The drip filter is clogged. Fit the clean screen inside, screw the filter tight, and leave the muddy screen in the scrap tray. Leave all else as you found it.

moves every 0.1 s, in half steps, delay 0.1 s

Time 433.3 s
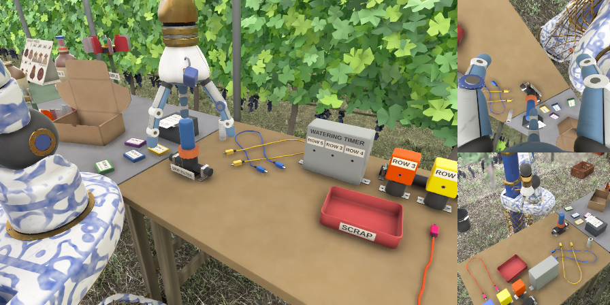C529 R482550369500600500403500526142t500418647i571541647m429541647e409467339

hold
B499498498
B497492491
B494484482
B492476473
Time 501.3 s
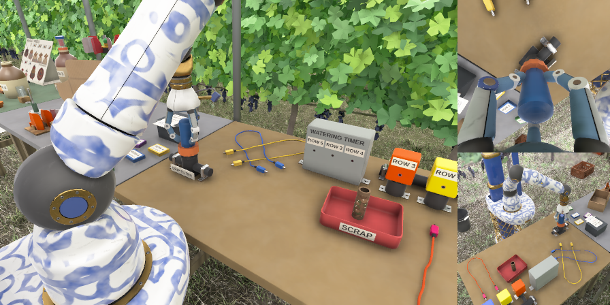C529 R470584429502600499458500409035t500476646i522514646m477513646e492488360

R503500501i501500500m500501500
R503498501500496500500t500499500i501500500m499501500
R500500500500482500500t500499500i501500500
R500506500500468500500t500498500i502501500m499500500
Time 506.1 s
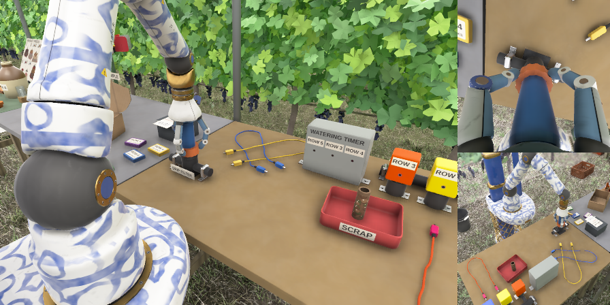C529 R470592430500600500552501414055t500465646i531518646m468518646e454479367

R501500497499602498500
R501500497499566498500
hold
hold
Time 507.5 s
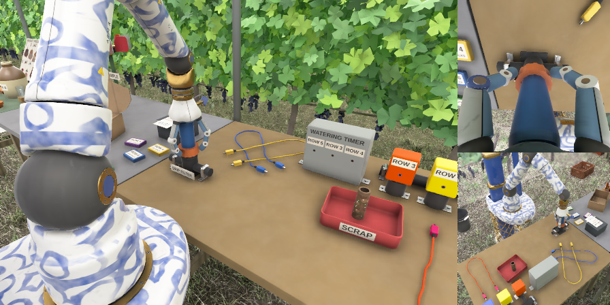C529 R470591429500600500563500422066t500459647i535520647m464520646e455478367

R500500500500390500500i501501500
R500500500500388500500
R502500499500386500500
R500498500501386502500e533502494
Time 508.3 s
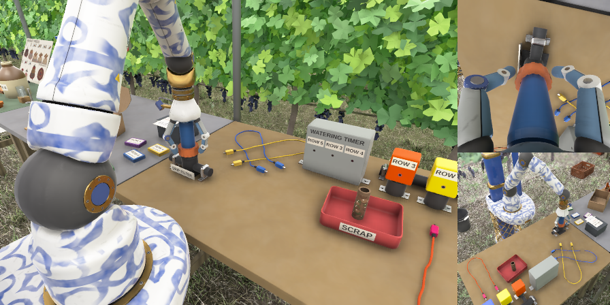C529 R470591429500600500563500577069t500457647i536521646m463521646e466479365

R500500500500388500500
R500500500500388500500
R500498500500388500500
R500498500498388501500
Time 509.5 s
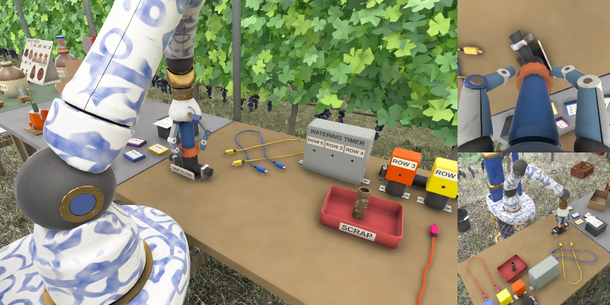C529 R470591429500600500403500476069t500457647i536521646m463521646e486486362

R500500500500388500500
R500498500500388500500e541526496
R500498500500388500500
R500500500500388500500
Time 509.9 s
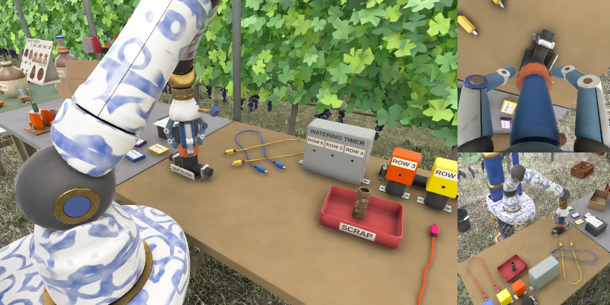C529 R470591429500600500444500417069t500457647i536521646m463521646e494491362

R500500500500396500500
R500500500500436500500
R500500500500476500500
hold
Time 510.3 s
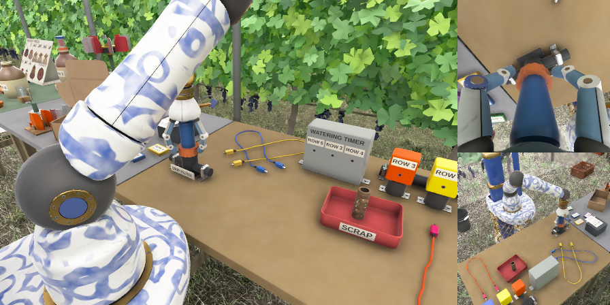C529 R470591429500600500502500400069t500457647i536521646m463521646e499495362

hold
R500500500501504502500t500503500i498499500m502499500
R500500500501506502500t500509500i493496500m507496500
R500498500500514500500t500513500i490494500m510494500
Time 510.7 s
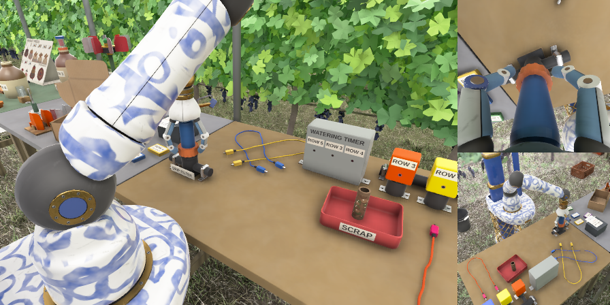C529 R470591429499600500500500400064t500461647i535520647m465520646e499495361

R500498500500526500500t500513500i490494500m510494500
R500500500500552500500t500503499i496498499m503497499
R499502498500578500500t500508496i487493495m512492495
R499502498500596500500t500515494i480489492m519488492
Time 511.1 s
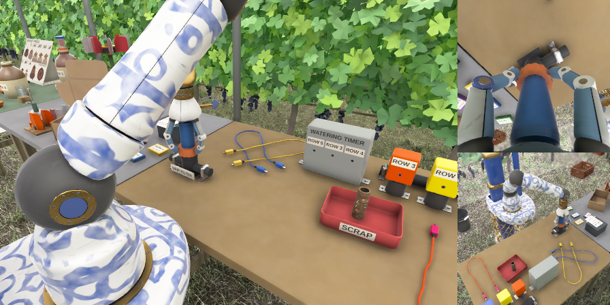C529 R470591429500600500463500407057t500465647i532518647m468519647e495492361

R500500500500606500500t500517494i478488491m521488492
R500500500500610500500e468480504
R498500501500610500500
R498498501500610500500m519488493
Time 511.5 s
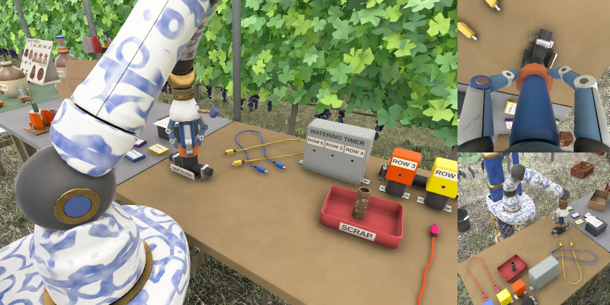C529 R470592429500600500412500452056t500465646i532518646m469519646e488487362

R498500501500612500500i478489492
R498500501500612500500
R500498500500612500500
R498500501500612500500
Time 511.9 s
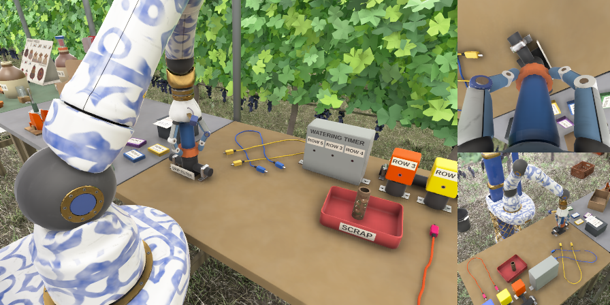C529 R470592429500600500406500533056t500465646i532518646m469518646e480483363

R498500501500610500500
R499500503500610500500
R501500502500610500500
R501500502500612500500
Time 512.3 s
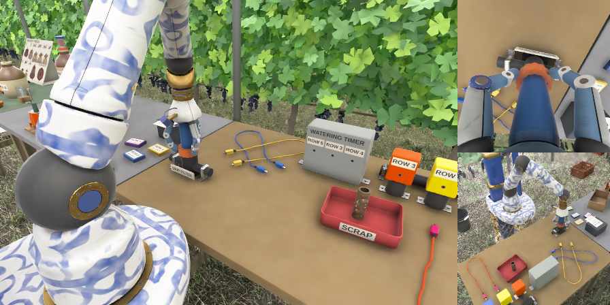C529 R470592429500600500460500592056t500465646i532518646m469518646e473481364

R501500502500612500500
R501500502500610500500
R501500502500610500500e480496504
R501500502500612500500
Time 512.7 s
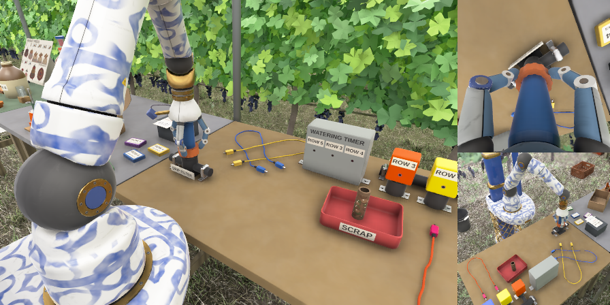C529 R470592429500600500550500587056t500465646i532517646m469518646e467479365

R501500502500612500500
R501500502499610498500
R502500499499612498500
R502500499500610500500
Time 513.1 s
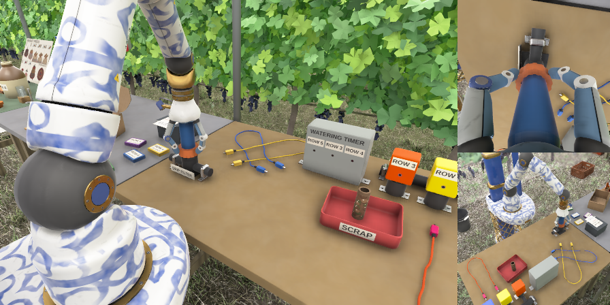C529 R470592429500600500598500521056t500465646i531518646m468517646e461479366

R502500499500610500500m520490493
R502500499500612500500
R502500499499612498500
R502500499499610498500
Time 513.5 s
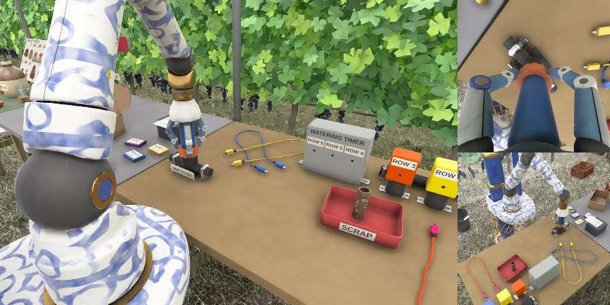C529 R470592429499600500587501451056t500465646i531518646m469518646e456479367

R502500499500610500500
R502500499500610500500
R501500497499604498500
R499500498499566498500e490500503
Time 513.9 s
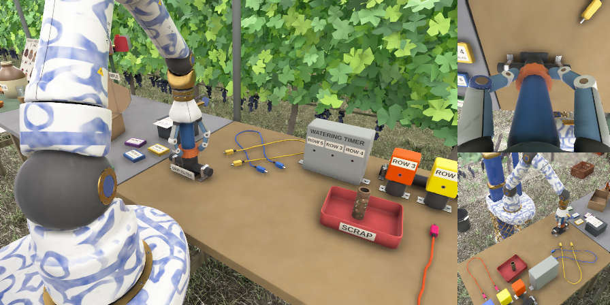C529 R470592429500600500524500403056t500465646i531518646m468518646e450479368

hold
hold
R501500497500500500500
Rt500513496i484492495m515492495
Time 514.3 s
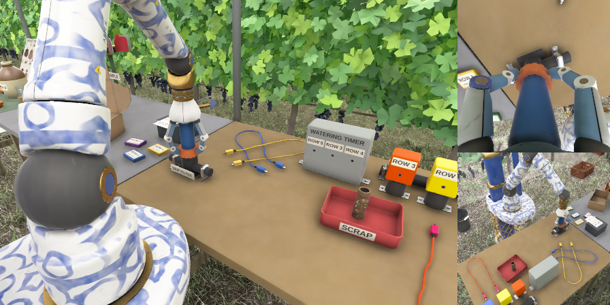C529 R470592429500600500505500400056t500465646i531518646m469518646e451479368

R502498499500498500500t500504499i494497499m505497499
R500496500500496500500t500499500i501500500m500501500
R499498498500492500500t500499500i501501500m499501500
R499498498500484500500t500499500i502501500m499501500
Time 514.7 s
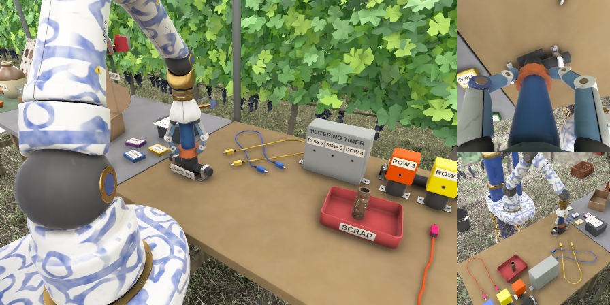C529 R470592429500600500507500400059t500463647i533519647m467519646e451479368

R500498500500454500500t500498500i502501500m499501500
R500498500500424500500t500495500i504502500m496502500
R500500500500402500500t500495500i503502500m497502500
R502500499500394500500
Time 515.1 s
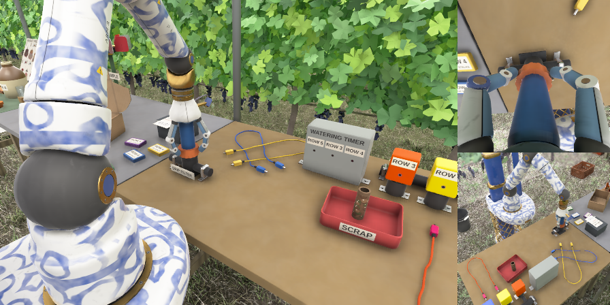C529 R470592429500600500546500411065t500460647i535520647m465520646e454479367

R502498499500388500500t500499500
R500498500500388500500
R500500500500390500500
R500500500498390501500
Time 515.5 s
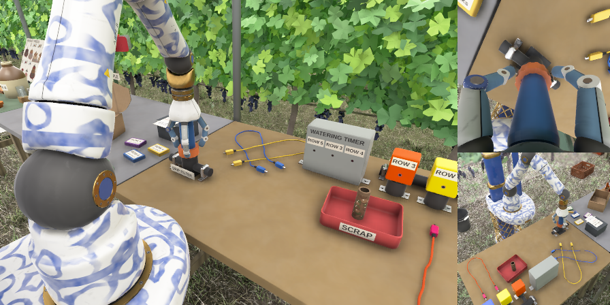C529 R470592429500600500597500474068t500457647i536521647m464521646e459478366

R500500500498388501500
R500500500501386502500
R500500500501388502500
R500498500500390500500
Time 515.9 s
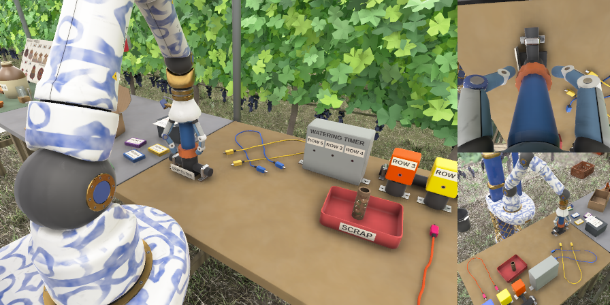C529 R470592429500600500578500563068t500457647i536521647m464521646e464479365

R500500500500390500500
R500500500500388500500e534508495
R500500500500388500500
R500498500500390500500
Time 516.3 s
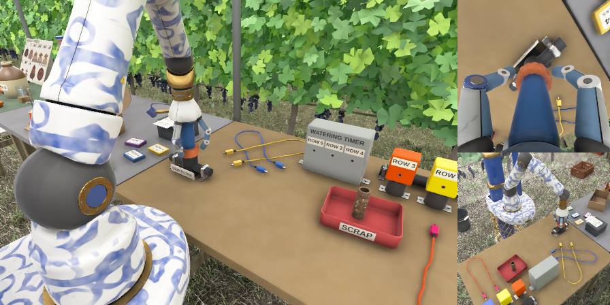C529 R470592429500600500516500599068t500457647i537521647m464521646e471480364

R500500500498388501500
R500500500498388501500
R500500500500390500500
R500500500500390500500
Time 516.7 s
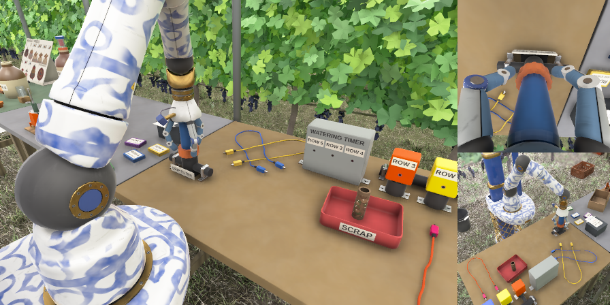C529 R470592429500600500438500578068t500457647i537521647m464521646e477482363

R500500500500388500500
R500498500500388500500
R500500500500388500500
R500500500500388500500e543520495
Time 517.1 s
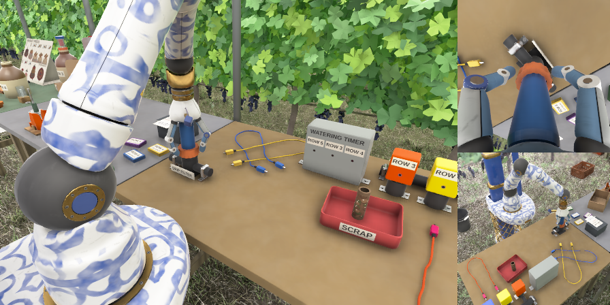C529 R470592429500600500400500496068t500457647i537521647m464521646e484485362

R500500500500388500500
R500500500500390500500
R500500500500390500500
R500500500500388500500
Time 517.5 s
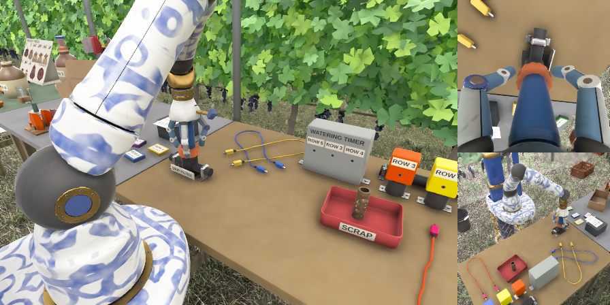C529 R470592429500600500428500431068t500457647i537521647m464521646e492490362

R500500500500388500500
R500500500500396500500
R500498500500434500500
hold
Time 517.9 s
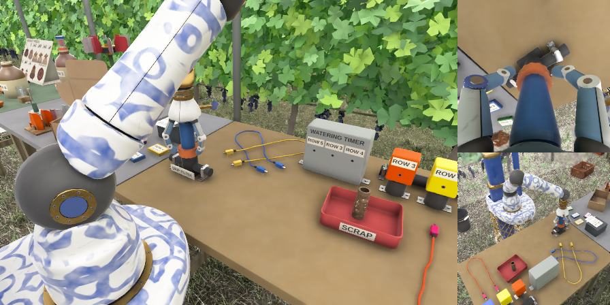C529 R470592429500600500500500400068t500457647i537521647m463521646e498494362

R500500500
hold
Rt500503500i497499500m502499500
R500500500500502500500t500509500i493496500m507496500
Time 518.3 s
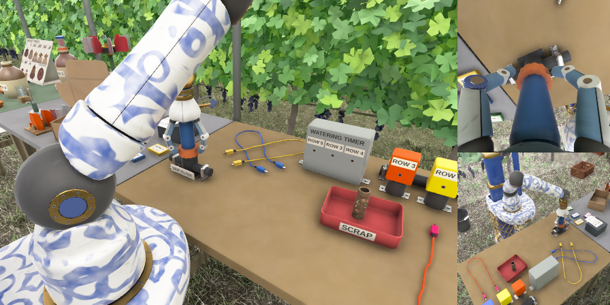C529 R470592429500600500501500400068t500458647i536521647m464521646e499494362

R500500500500506500500t500512500i489494500m510494500
R500500500500514500500t500512500i489494500m510494500
R500500500500526500500t500504498i493496498m506497498
R500500500500552500500t500514494i480489492m519489492
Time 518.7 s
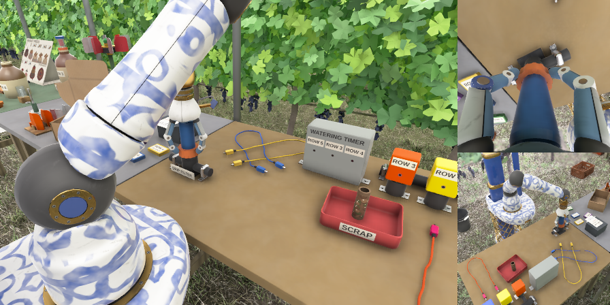C529 R470592429500600500490500400057t500465648i532518648m467519647e497494362

R499500498500576500500t500524489i469482483m531482484
R500500500500586500500t500527488i466481481m534480482
R500500500500586500500t500527489m533481483e478484501
R500498500500584500500i467481482
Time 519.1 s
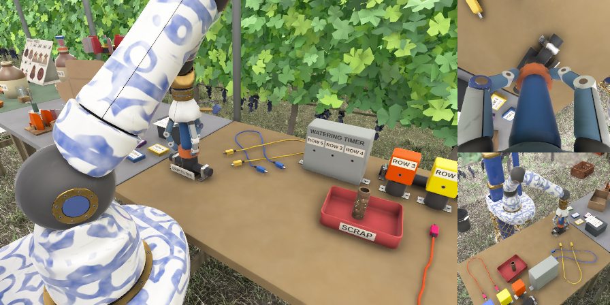C529 R470592429500600500436500423055t500466646i531518646m469518646e492490362

R500498500500586500500
R500498500500588500500
R498498501500586500500
R498498501500586500500
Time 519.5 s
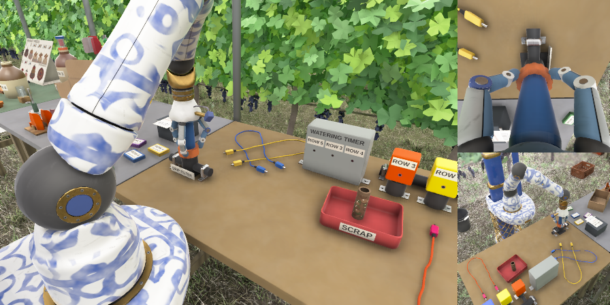C529 R470592429500600500401500485055t500466646i531518646m469518646e486486362

R498498501500586500500
R498498501500586500500
R498500501500584500500
R498500501500586500500
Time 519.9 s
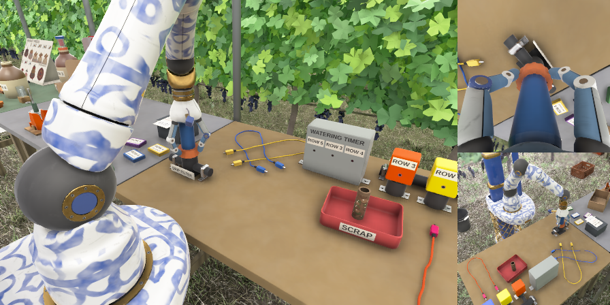C529 R470592429500600500409500540055t500466646i531518646m469518646e480483363

R498498501500586500500
R498500501500586500500
R498500501500586500500
R499500503500586500500
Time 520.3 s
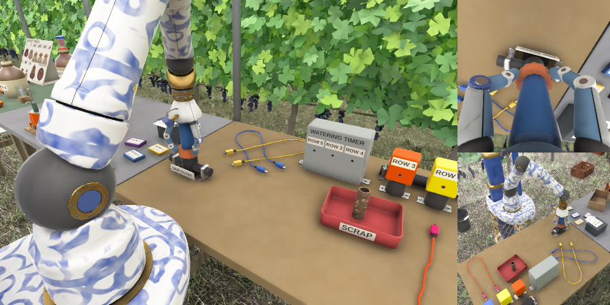C529 R470592429499600500451500587055t500465646i531518646m469517646e474481364

R501500502500586500500
R501500502500586500500
R501500502499586498500e484496504
R501500502499586498500
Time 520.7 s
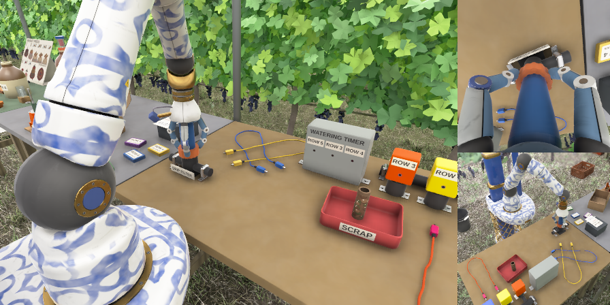C529 R470592429500600500522500598055t500465646i531517646m469517646e470480365

R501500502500586500500
R501500502500584500500
R501500502500586500500
R501500502500588500500i465486483m530478484
